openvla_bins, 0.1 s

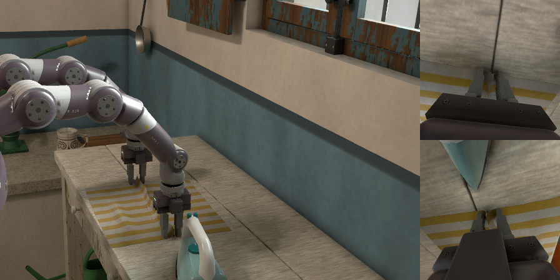R -109 257 1589, -5 94 33, -93 8 -36, 29. L -248 134 1912, -6 92 39, 93 -9 37, 29. Camera 795, 5 -94 -34

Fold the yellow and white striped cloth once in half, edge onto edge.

128 128 128 128 128 127 50 128 128 128 127 128 128 51
